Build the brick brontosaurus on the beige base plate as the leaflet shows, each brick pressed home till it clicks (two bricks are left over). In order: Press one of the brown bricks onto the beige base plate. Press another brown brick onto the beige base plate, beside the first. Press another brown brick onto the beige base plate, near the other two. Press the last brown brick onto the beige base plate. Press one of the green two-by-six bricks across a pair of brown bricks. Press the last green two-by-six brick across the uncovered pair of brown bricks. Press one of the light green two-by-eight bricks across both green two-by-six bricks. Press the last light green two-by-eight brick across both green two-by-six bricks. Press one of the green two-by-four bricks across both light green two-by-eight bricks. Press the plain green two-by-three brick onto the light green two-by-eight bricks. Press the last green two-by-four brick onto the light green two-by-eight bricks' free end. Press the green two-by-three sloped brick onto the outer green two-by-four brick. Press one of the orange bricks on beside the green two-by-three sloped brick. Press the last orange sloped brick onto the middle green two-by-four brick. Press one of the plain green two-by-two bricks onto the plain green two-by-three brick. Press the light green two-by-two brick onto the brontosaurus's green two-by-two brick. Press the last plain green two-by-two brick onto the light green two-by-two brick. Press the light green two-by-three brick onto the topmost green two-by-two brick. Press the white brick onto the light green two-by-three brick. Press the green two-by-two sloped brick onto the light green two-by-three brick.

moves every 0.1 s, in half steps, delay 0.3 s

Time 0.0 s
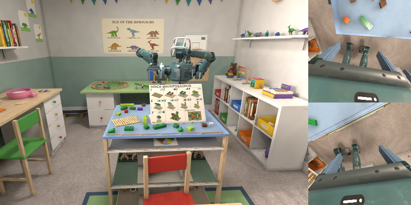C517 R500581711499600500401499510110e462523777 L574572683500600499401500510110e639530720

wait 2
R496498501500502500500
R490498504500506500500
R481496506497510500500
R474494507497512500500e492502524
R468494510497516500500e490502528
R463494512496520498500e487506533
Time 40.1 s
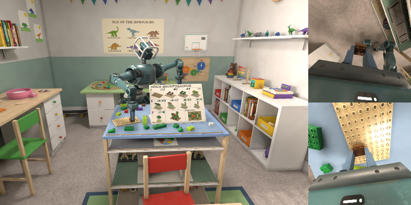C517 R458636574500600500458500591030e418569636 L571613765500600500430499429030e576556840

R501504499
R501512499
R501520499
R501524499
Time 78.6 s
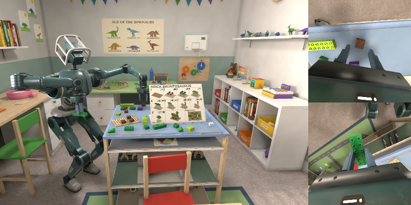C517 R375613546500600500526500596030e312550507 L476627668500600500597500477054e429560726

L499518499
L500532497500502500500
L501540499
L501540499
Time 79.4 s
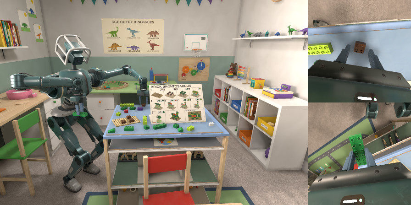C517 R375613546500600500526500596030e312550507 L476635668500600500597500476054e430562725

hold
hold
L500500500500500500460
L500500500500500500460
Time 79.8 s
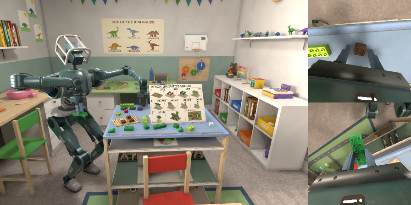C517 R375613546500600500526500596030e312550507 L476638668500600500597500476054e430563725

L500500500500500500460
L500500500500500500460
L500500500500500500463
hold
hold
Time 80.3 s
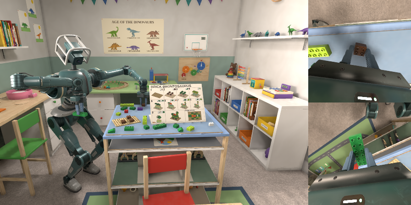C517 R375613546500600500526500596030e312550507 L476638668500600500597500476032e430563725

hold
L501478499500502500500
L501438499500504500500
L490422477500512500500
L471438435500522500500e510468472
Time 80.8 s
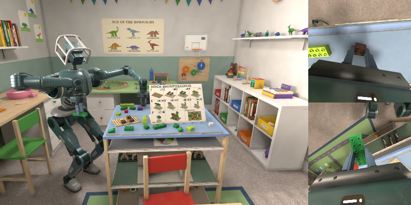C517 R375613546500600500527500596030e312550507 L476637668500600500597500476030e430563725

L457462402500528500500e524468446
L450480386500530500500e529472431
L448490383500530500500
L446496381500532500500
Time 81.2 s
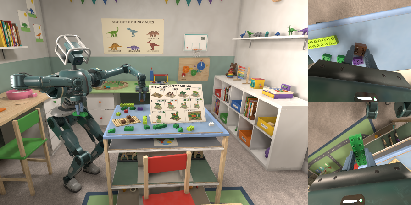C517 R375613546500600500527500596030e312550507 L472624659501600500594499465030e430559723

L448498380500532500500
L449500381499530501500
L448500383499530501500e513490399
L448500383499530499500e506492394
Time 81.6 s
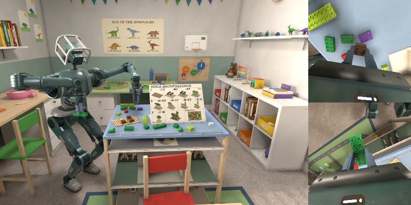C517 R375613546500600500526500596030e312550507 L461622634501600501583499445030e437554707

L446502381499530499500e500498390
L448504380499530501500e493506388
L450506383499530501500
L450510386499530499500
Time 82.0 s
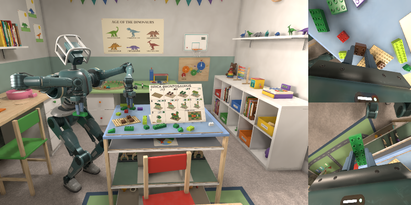C517 R375613546500600500526500596030e312550507 L450622609501600500569499428030e440552685

L459526410499526499500
L476546446497520500500
L492550480497514500500
L499534496
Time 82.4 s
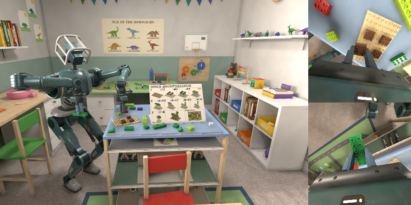C517 R375613546500600500526500596030e312550507 L439624585501600500551500414030e437555661

L500514500
hold
hold
hold
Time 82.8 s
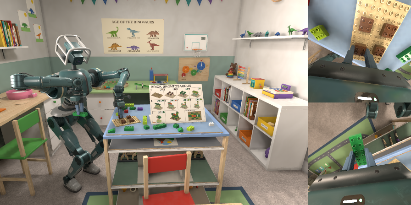C517 R375613546500600500526500596030e312550507 L437632580501600499544499410030e436560654

hold
L501506499
L501510499503500500500
L501512499
L500512500
L500510500
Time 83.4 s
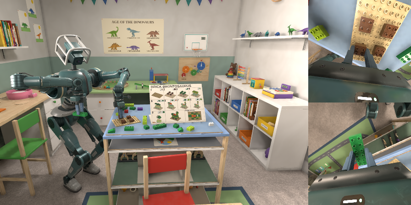C517 R375613546500600500527500596030e312550507 L437633580501600499544499410030e436561654

L500510500
L500514500
L500520500
L500526500
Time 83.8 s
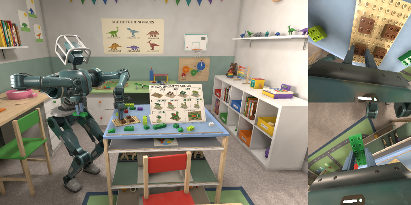C517 R375613546500600500526500596030e312550507 L437635580501600500544500410030e435562653

L500530500
hold
L499530501
hold
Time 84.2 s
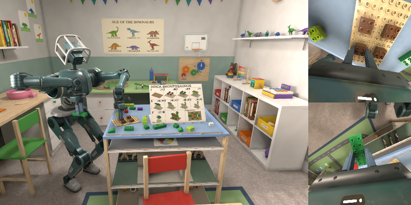C517 R375613546500600500526500596030e312550507 L437635580501600501544500410030e435563652

hold
L500512500
L501502501500500500511
hold
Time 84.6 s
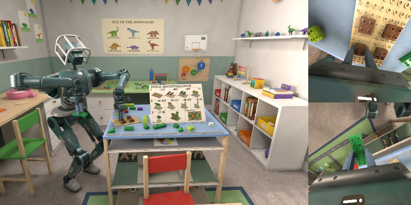C517 R375613546500600500526500596030e312550507 L437636580501600500544500410030e436563653

L500500500
hold
L500492500
L500458500
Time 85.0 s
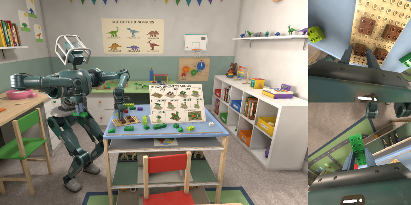C517 R375613546500600500527500596030e312550507 L437637580501600500544500410041e436563653

L500424508500498500500
L496424549500496500500e507444553
L494448597501494501513
L493466623501494501500
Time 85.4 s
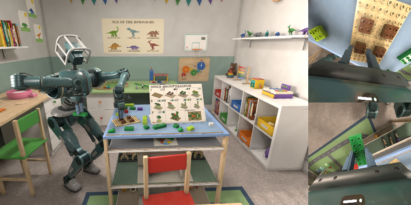C517 R375613546500600500527500596030e312550507 L437631580501600500544500410041e436561653

L490476628501494501500
L488480630501494501500
L488482630501494501500
L490484631501494501500e482492632
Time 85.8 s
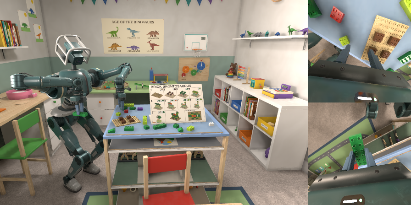C517 R375613546500600500526500596030e312550507 L436620600501600500548500412054e438551671

L490484631501494501500
L488484633501494501500
L488486630501494501500
L490488617501494501500
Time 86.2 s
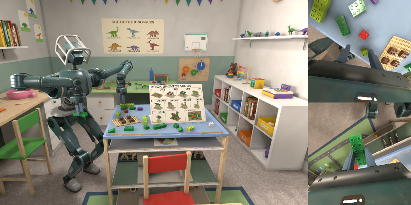C517 R375613546500600500526500596030e312550507 L433616628501600500552500414054e437549698

L491490597
L493496558
L498500521
L503500503503498500500
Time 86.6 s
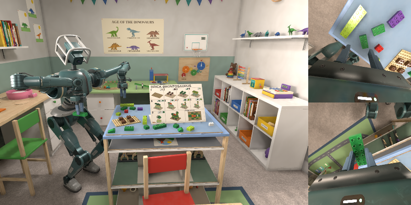C517 R375613546500600500526500596030e312550507 L431613653500600499555499417054e427554726

hold
L500500500
B500500501
B500498506
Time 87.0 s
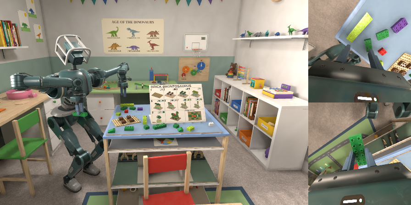C517 R375613546500600500527500596030e312550507 L430612658500600500556500417054e423557733

B501494515
B501489526
B502485537
B502481548
B503477557
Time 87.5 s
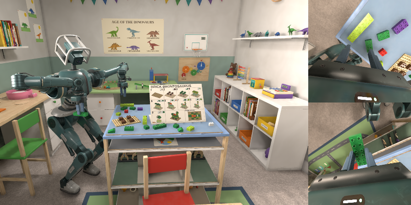C517 R377613546500600500525500597030e315550506 L430612659500600501558500418054e421557733

B504474564
B505471570
B505469576
B505468579
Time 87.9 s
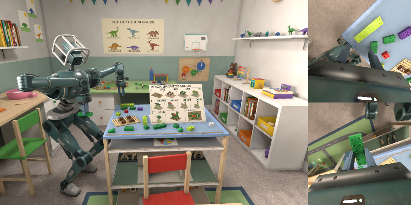C517 R386613546500600500511500599030e330550498 L424612665500600501568500427054e405557738

B506468581
B506468581
B506468580
B505470576
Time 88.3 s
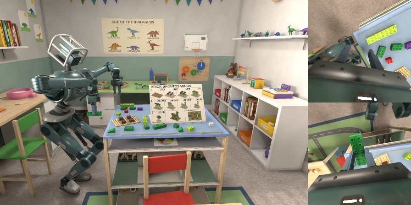C517 R402613548500600500489500599030e357550489 L412612672500600501582500443054e378557739

B505471572
B504474566
B503477559
B503480550
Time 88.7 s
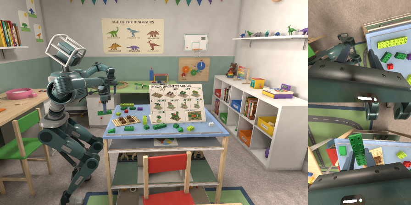C517 R418613554500600500466500594030e388550487 L399612677500600501593500464054e350557735

B502484540
B501488529
B501492518
B501497508
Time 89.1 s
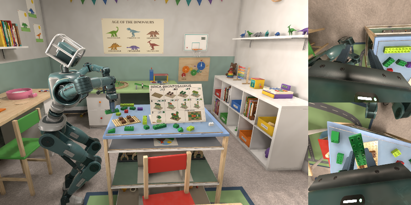C517 R428613562500600500450500587030e411550490 L388612679500600500598500481054e330557727

hold
hold
hold
hold
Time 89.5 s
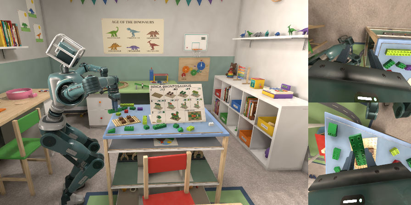C517 R432613564500600500445500584030e419550491 L384612679500600501599500487054e323557723

hold
R516506512500470500500
R536512524499440501500
R548516532499422501500
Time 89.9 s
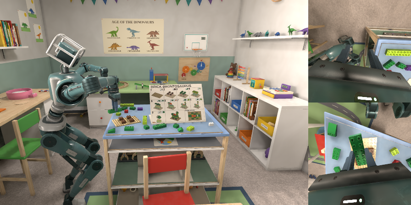C517 R432613564500600500445500584030e419550492 L384612680500600501599500487054e323557724

R552518536501412501500e529494541
R552520536501408501500
R552522536501408501500
R552526536500408500500
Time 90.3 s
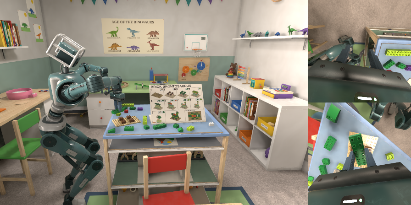C517 R438615568500600499419500559030e423550497 L384612680500600500599500487054e323557724

R549528533500412500500
R538532527500428500500e522512534
R529532520500446500500e516510526
R515524511500470500500
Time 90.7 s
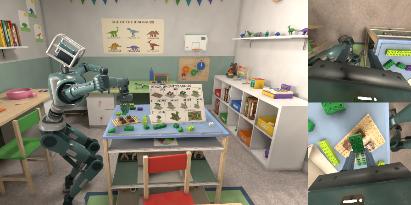C517 R449620576500600500400500496030e430551506 L384612680500600501599500487054e323557724

R506516503
hold
hold
hold
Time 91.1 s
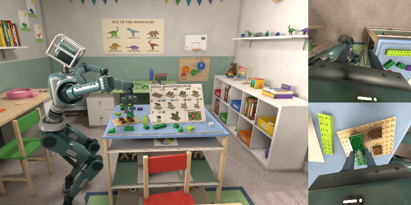C517 R456627580500600499410500457030e434554512 L384612680500600500599501487054e323557724

R500506500503502500500
R501510501504504502500
R500512500
R500510500
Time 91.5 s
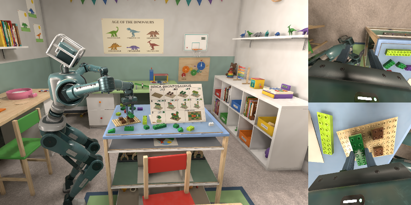C517 R456628580500600500410500456030e434554512 L384612680500600500599500487054e323557724

R500510500
R500510500
R499518501
R499526501
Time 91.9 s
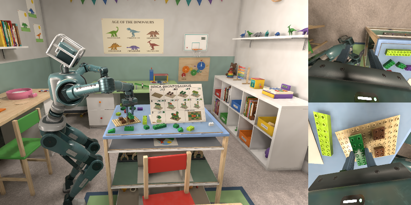C517 R456630580499600501409500458030e434555511 L384612680500600500599500487054e323557724

R499534501
R500538500
R500534500501500501500
hold
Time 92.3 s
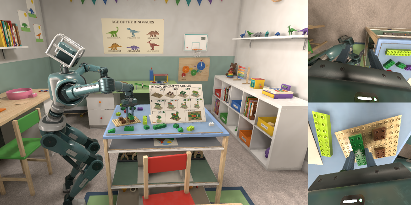C517 R456632580500600501409501458031e435556512 L384612679500600501599500487054e323557724

hold
R500518500
R499504499500500500511
R499500499
hold
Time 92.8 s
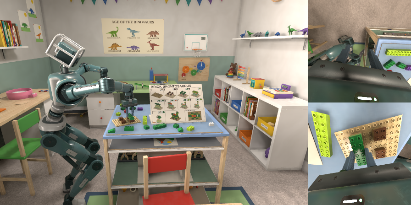C517 R456632580500600501409501458030e435556512 L384612679500600501599500487054e323557724

hold
R500492500500502500500
R500458500500510500500
R503424494500522500500e485466489
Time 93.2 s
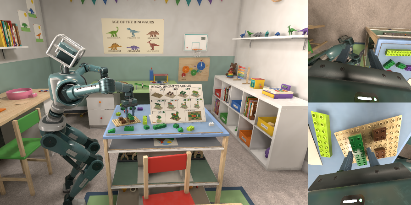C517 R456632580500600501409501458041e434556512 L384612680500600500599500487054e323557724

R516430464500542500500e477472472
R537458434500560500513e472490455
R572482424500568500500
R601494433500570500500
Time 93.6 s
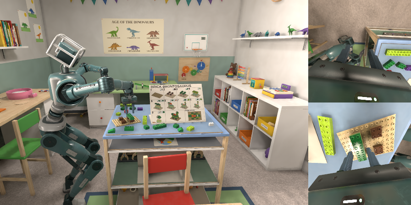C517 R456623580500600501406501465041e433553510 L384612680500600500599500487054e323557724

R616500440500570500500
R620502445500570500500
R623502451500568500500
R622502456499566499500
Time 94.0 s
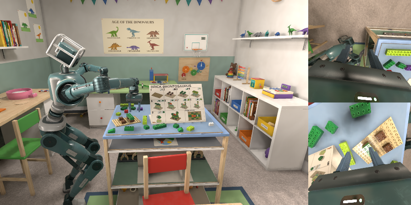C517 R470617565500600501401500512054e429553503 L384612680500600500599500487054e323557724

R608508464499560499500
R592516473499552499500
R577524478500546500500
R549546488500542500500
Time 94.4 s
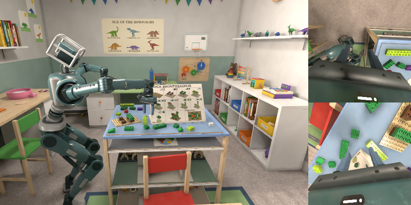C517 R495618554500600501419499558054e434555512 L384612680500600501599500487054e323557724

R521562497499534499500
R507546502500520497500
R503516503500506497500
hold
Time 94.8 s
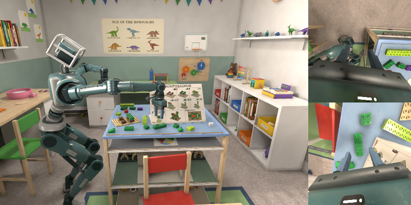C517 R511623548499600501445499583054e440562525 L384612680500600501599500487054e323557724

hold
R503518500500502500500
R503534500
R501544501499502501500
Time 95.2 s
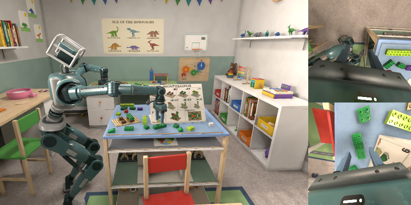C517 R511629548500600501452500588054e441564526 L384612680500600500599500487054e323557724

R501540501
R500532500e501508507
R500520500
hold
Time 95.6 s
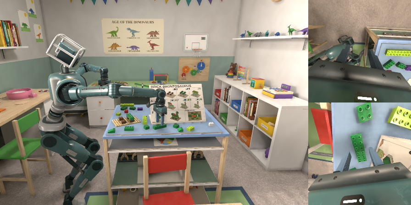C517 R512634548500600500453500588054e441567527 L384612680500600500599500487054e323557724

hold
hold
R500500500501500499460
R500500500501500499460
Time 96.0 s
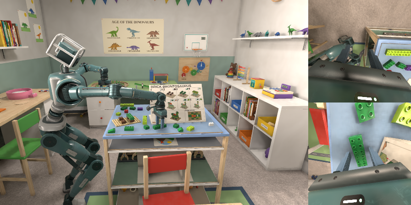C517 R512639548500600500453500588054e442569528 L384612680500600500599500487054e323557724

R500500500500500500460
R500500500500500500460
R500500500500500500465
hold
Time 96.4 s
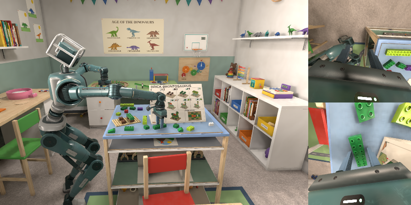C517 R512639548500600500453500588039e442569527 L384612680500600500599500487054e323557724

R500494500
R499458499
R494420500
R469406507
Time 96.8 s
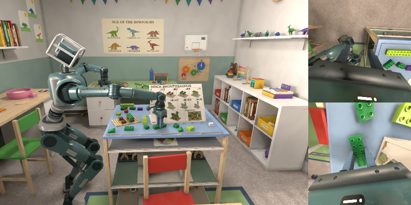C517 R512639548500600500453500588030e442569527 L384612680500600500599500487054e323557724

R437420520497500500500
R407448528497494500500
R391472534499484501500
R384490536500458503500
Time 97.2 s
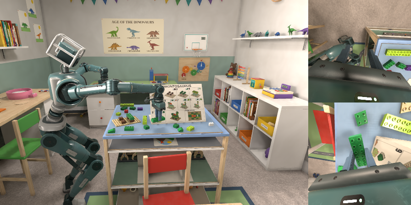C517 R508624549501600500453500588030e440561523 L384612680500600500599500487054e323557724

R383496538500430503500e470486452
R385500540500414503500e474492459
R385502540499410501500e480496469
R385506540499410501500e485498478
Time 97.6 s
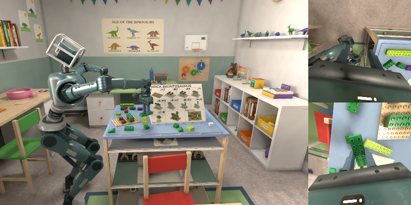C517 R485618558501600500435501576030e432553508 L384612680500600500599501487054e323557724

R385508540500410503500e489498485
R386512538500412503500
R392518536500414503500
R424536526500428503500
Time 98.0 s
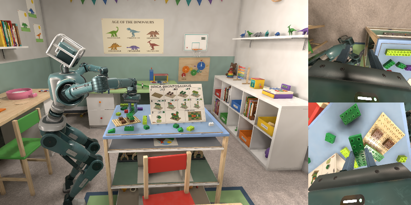C517 R461618567502600500402502522030e427551501 L384612680500600500599501487054e323557724

R462554515500446503500
R488546505500468503500
R496526501
hold
